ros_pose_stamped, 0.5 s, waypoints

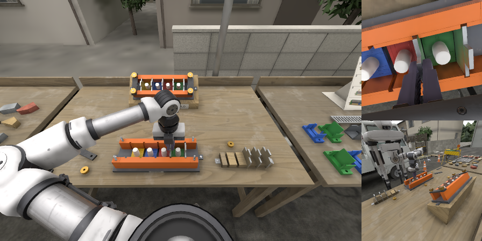R 584 42 85, -1 0 -100, 0 -100 0, 5. Base. Head 0 45. Camera 251 0 571, 71 0 -71, 0 -100 0
pose: {position: {x: 0.5843, y: 0.0418, z: 0.0846}, orientation: {x: -1.000, y: 0.001, z: 0.004, w: 0.000}}
gripper: {position: 0.0053}
base: {forward: 0.0000, left: 0.0000, turn_left: 0.000}
head: {pan: 0.000, tilt: 0.786}

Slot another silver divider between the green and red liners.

pose: {position: {x: 0.5843, y: 0.0418, z: 0.0766}, orientation: {x: -1.000, y: 0.001, z: -0.002, w: 0.002}}
gripper: {position: 0.0003}
base: {forward: 0.0000, left: -0.0007, turn_left: 0.000}
